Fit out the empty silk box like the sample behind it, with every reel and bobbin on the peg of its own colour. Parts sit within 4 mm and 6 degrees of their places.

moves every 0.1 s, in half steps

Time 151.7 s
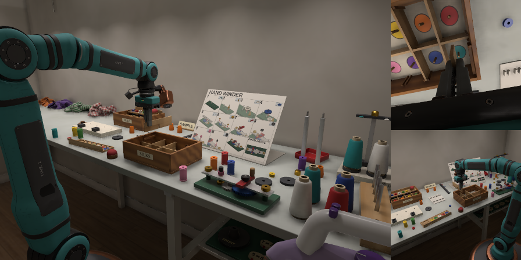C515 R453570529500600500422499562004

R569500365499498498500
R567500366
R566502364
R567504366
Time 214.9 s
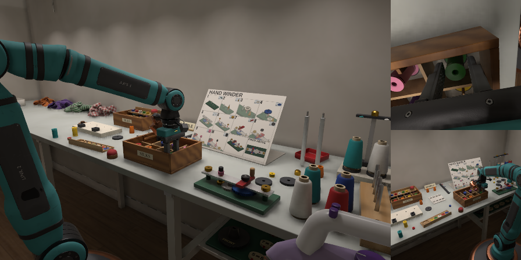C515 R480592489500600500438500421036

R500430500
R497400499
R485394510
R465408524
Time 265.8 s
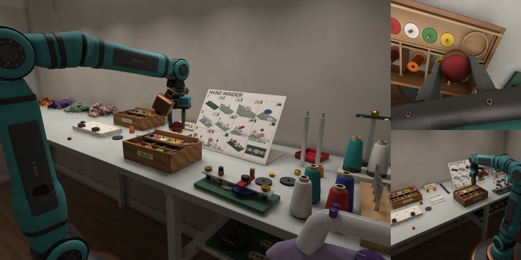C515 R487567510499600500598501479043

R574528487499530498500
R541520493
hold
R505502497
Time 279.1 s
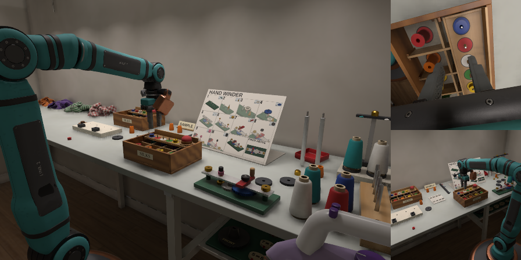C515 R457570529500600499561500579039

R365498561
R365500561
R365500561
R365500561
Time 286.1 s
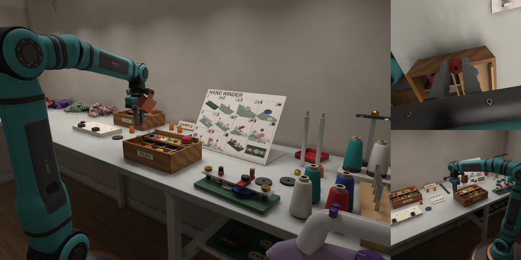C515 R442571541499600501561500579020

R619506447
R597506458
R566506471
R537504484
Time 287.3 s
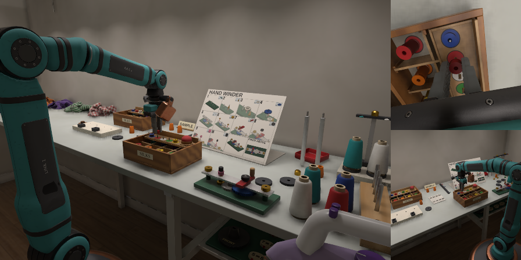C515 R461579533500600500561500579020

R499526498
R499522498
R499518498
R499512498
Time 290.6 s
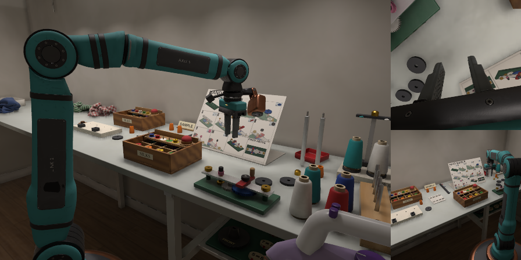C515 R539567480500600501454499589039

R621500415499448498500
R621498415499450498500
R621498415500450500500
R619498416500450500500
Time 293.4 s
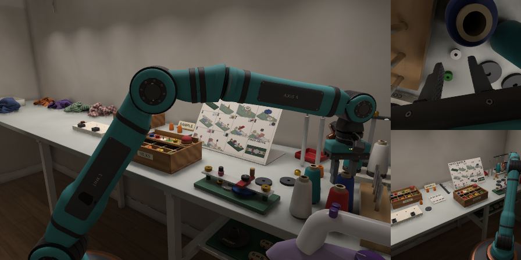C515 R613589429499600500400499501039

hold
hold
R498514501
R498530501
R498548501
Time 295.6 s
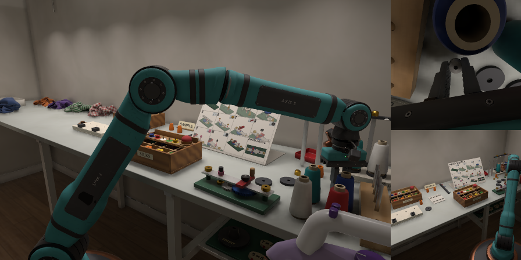C515 R611596430500600500400500500019

R421392553500486500500
R406404563500484500500
R396420570500482500500
R389434574500480500500
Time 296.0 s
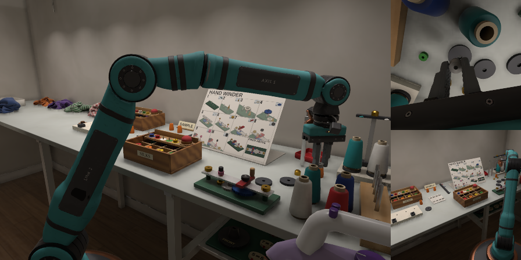C515 R597578439500600500400500491019

R383446579500478500500
R379458581501478502500
R378468582501478502500
R376478583501478502500
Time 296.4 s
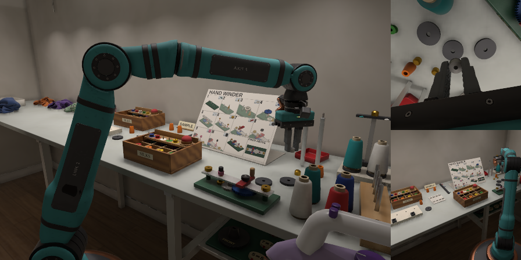C515 R581571450500600499402500481019

R376486583500478500500
R374492583500478500500
R374496583502478499500
R376498583503478501500
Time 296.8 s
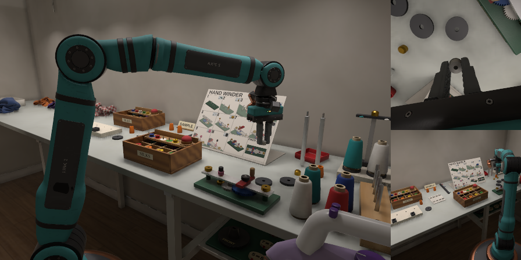C515 R559569466500600499405500467019

R376498583503478501500
R376498583501478502500
R374496583501478502500
R374496583500478500500
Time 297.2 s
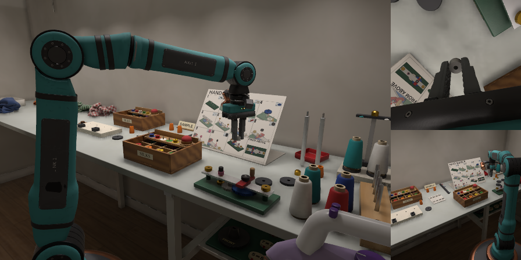C515 R539569479500600500410500456019

R376496583501478502500
R376498583501478502500
R376498583501478502500
R376498583501478502500
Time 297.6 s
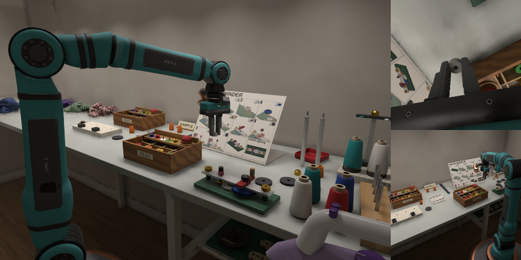C515 R520569492500600499416500445019

R376498583502478499500
R376500583503478501500
R376500583503478501500
R377502584501478502500
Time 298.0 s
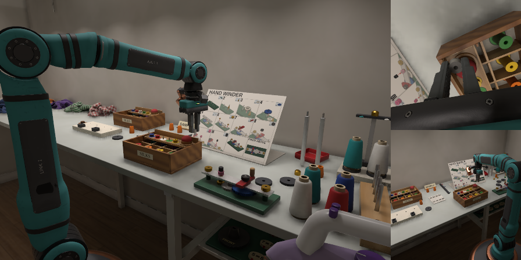C515 R500569506500600500424500435019

R377502584501478502500
R377506584501478502500
R378508582501478502500
R389510574503480501500
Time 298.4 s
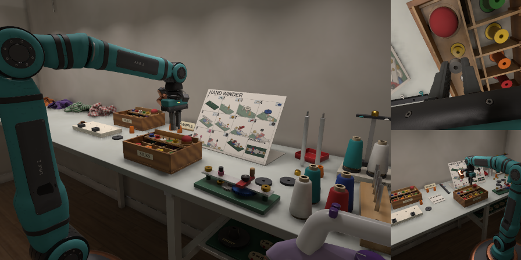C515 R480570520500600499433500426019

R411514558501484502500
R441514539
R468508521501494502500
hold
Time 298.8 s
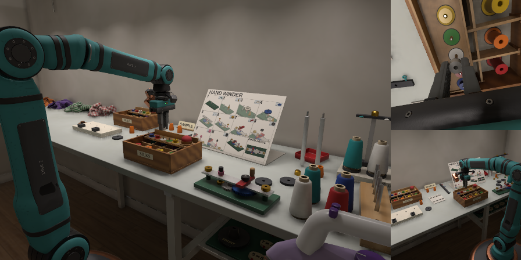C515 R468573527500600499438500421019

hold
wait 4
R501500497
R503500496
hold
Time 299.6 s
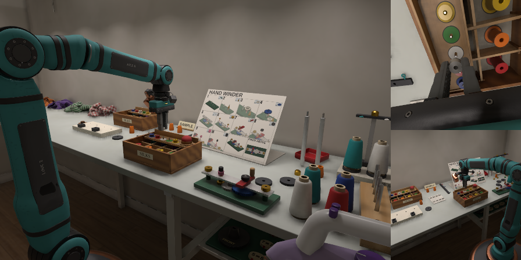C515 R468573528500600500439500421019

hold
hold
hold
R497512499
R496524500
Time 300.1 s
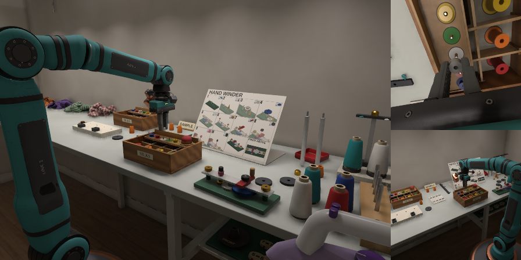C515 R468574528500600500439500421019

R496534500
R497534499
R498530496
R498526496
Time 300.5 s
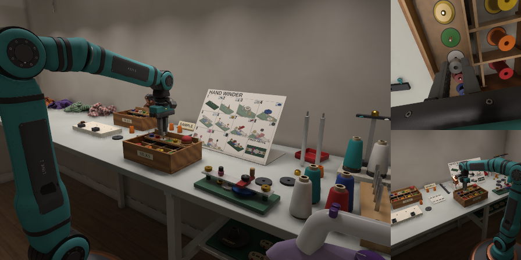C515 R468579528500600500439500421019

R499522498
R499518498
R499512498
R499508498
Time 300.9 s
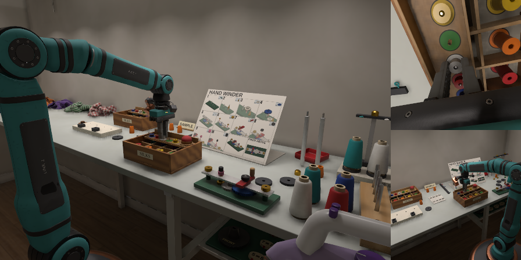C515 R468583528500600500439500421019

hold
hold
hold
hold
R499498498500500500510
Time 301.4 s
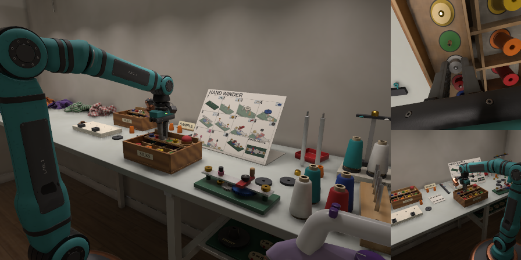C515 R468584528500600500439500421019

hold
hold
hold
R501484497
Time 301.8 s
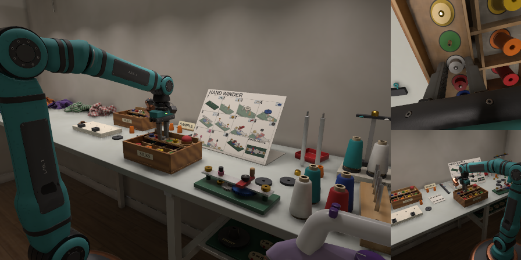C515 R468584528500600500439500421029

R504462496
R521436485
R549416469
R579418452500500500510
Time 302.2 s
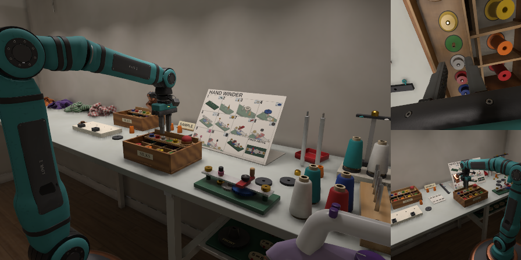C515 R472574525500600500439500421029

R604434439
R618458432
R627480427
R628490425499500498500
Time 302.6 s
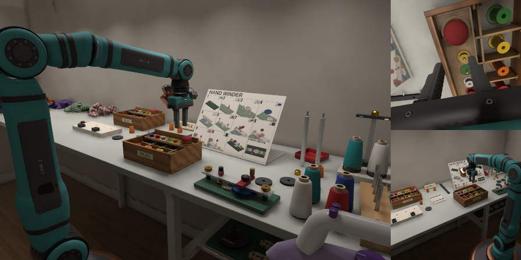C515 R491567515499600500439500421039

R630496424
R630498424
R630500424
R630500424
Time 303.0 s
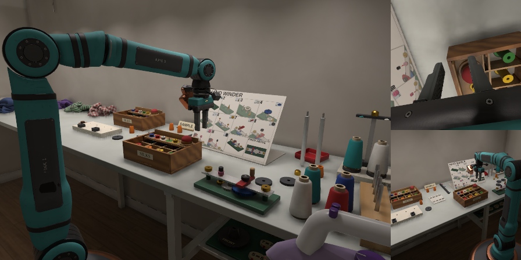C515 R512567503499600501439500421039

R630500424
R631500423
R630500424
R630500424
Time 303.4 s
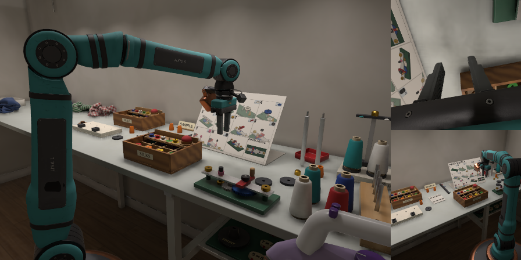C515 R533567491499600501439500421039

R630500424
R630500426
R630500426
R629500426
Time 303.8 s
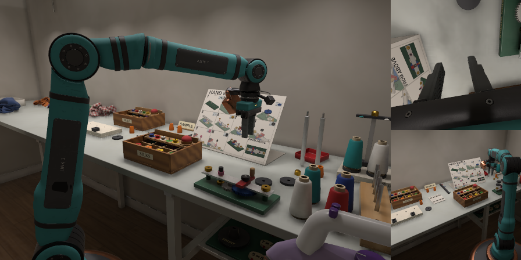C515 R554567478499600500439500421039

R628500425
R628500425
R628500425
R629504426
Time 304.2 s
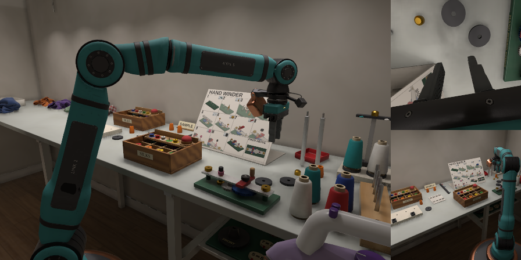C515 R575567466499600500439500421039

R627508427
R627516427
R625524428
R623532429
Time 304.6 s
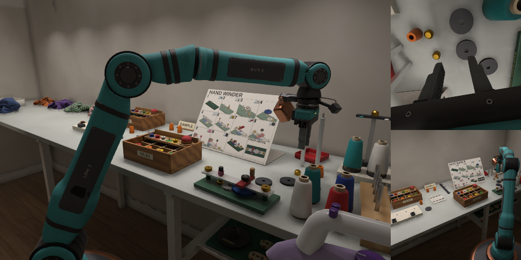C515 R596570454499600500439500421039

R620542431
R614556434
R605572438
R585578451
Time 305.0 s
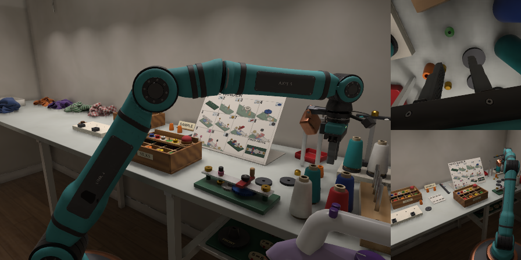C515 R614580444499600500439500421039

R555574468
R527556482
R510530493
hold
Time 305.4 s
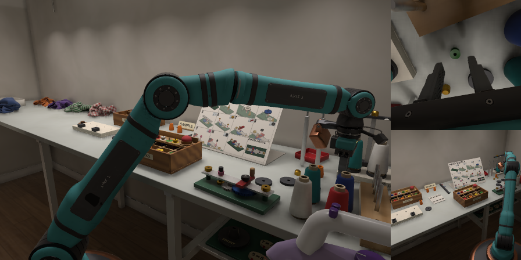C515 R620589440500600500439500421039

hold
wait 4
R496496502
R495496503
hold
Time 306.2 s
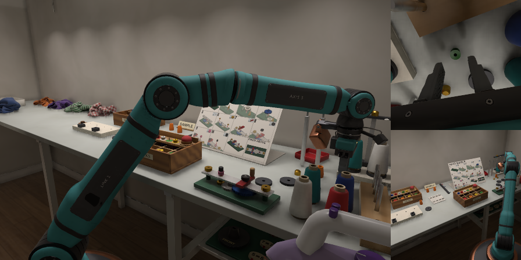C515 R620589440500600500439500421039

R496496502
hold
hold
R498514501
R498530501
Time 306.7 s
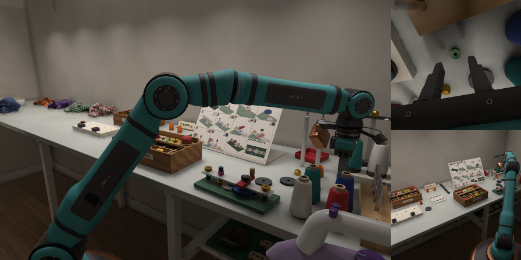C515 R620590441500600500439500421039

R498548501
R498552501
R498546501
R498538501
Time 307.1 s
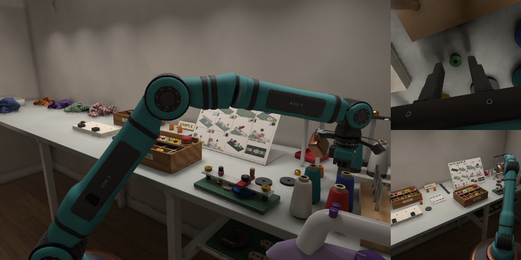C515 R620598441500600500439500421039

R498524501
R498514501
R498506501
hold
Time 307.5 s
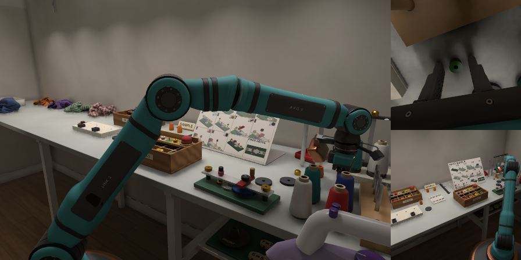C515 R620602441500600500439500421039

R498498501500500500462
hold
hold
hold
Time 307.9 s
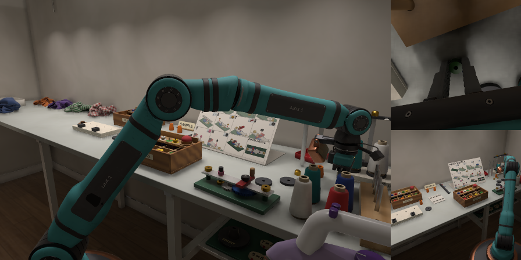C515 R620602441500600500439500421020

R496492500
R494472501
R488444504
R471412514
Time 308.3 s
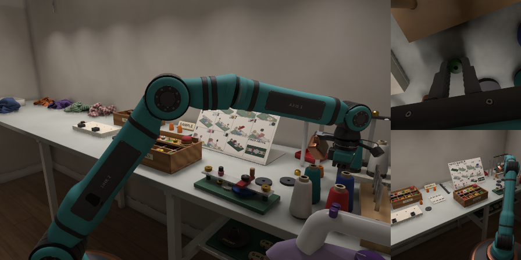C515 R619597441500600500439500421020

R449392528
R425388542
R407394551
R393412558
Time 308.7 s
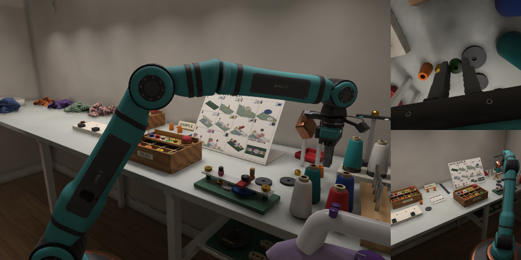C515 R608581448500600500439500421020

R383426566
R375440567
R372452571
R370466570
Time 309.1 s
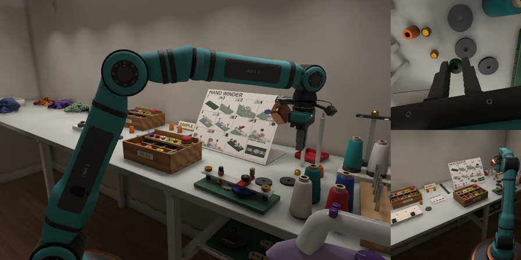C515 R589571458500600500439500421020

R369476573
R367484574
R367490574
R367494574
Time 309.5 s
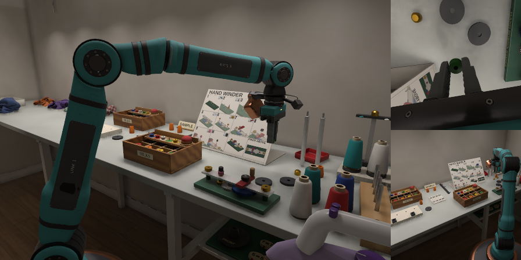C515 R568569470500600500439500421020

R366496572
R364496573
R364496573
R365498574
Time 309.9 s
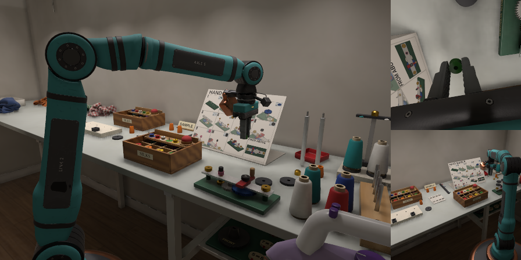C515 R546569482500600500439500421020

R367498574
R367498574
R366498572
R366498572
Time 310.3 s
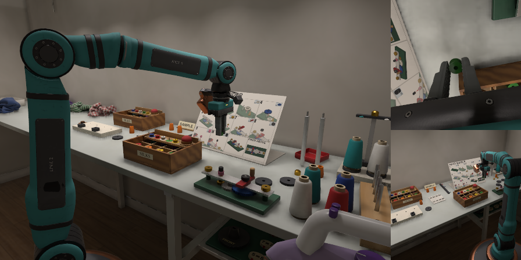C515 R525569494500600499439500421020

R366498572
R369498573
R369500573
R369502573
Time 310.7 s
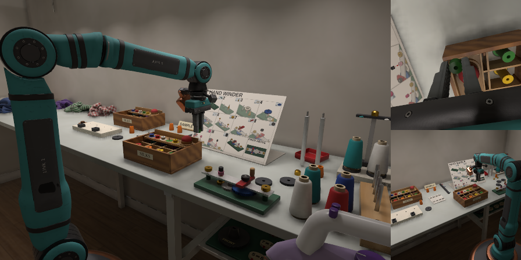C515 R504569506500600499439500421020

R367504574
R369508573
R373510568
R393514558
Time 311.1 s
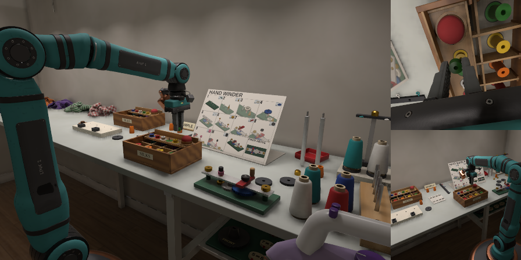C515 R483571518500600499439500421020

R419514543
R451510527
hold
hold
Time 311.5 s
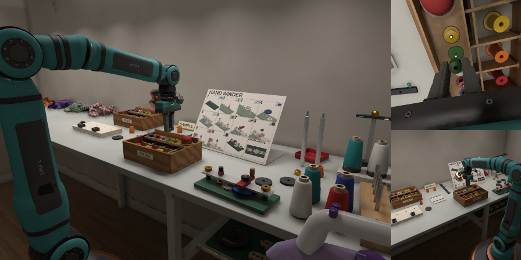C515 R475573522500600500439500421020

hold
R499498498
hold
hold
hold
R500500496
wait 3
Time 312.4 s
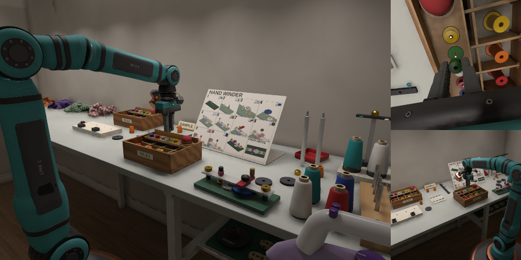C515 R475573522500600500439500421020

hold
R499512498
R499526498
R499536498
R499536498
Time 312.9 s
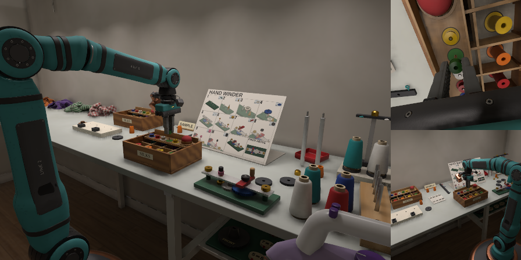C515 R475577522500600500439500421020

R499530498
R499524498
R499522498
R499518498
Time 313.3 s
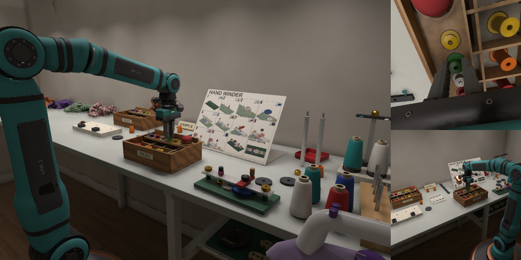C515 R475581522500600500439500421020

R499512498
R499508498
hold
hold
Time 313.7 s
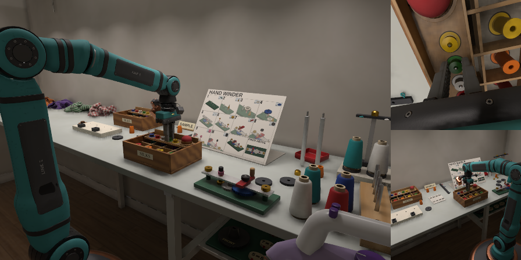C515 R475584522500600500439500421020

hold
R499498498500500500510
R499498498500500500509
hold
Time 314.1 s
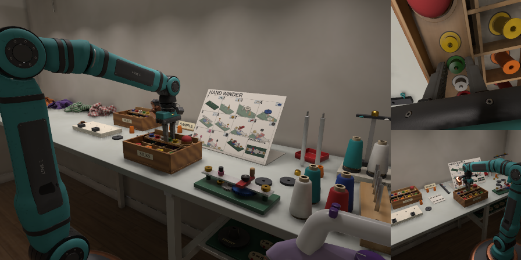C515 R475584522500600500439500421030

hold
R499494498
R499474498
R499448498
R496410497
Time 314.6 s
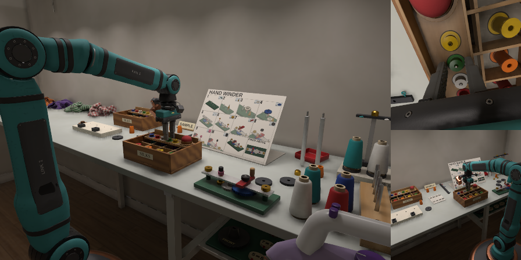C515 R475581522500600500439500421029

R495382494500500500540
R490364489500500500540
R487358484500500500540
R482360478500500500540
